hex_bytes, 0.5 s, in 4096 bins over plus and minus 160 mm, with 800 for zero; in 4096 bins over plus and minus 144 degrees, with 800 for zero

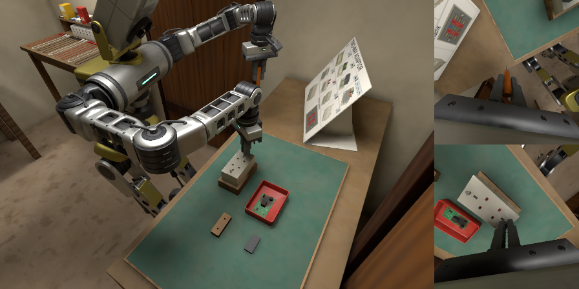R 64 565 573, 0 100 0, -37 0 93, 6. L 126 432 814, 0 100 1, -97 1 -24, 15. Base. Camera 668, -3 68 73, 100 5 0

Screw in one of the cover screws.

800800800801801903FFF800800800800800800FFE800800800
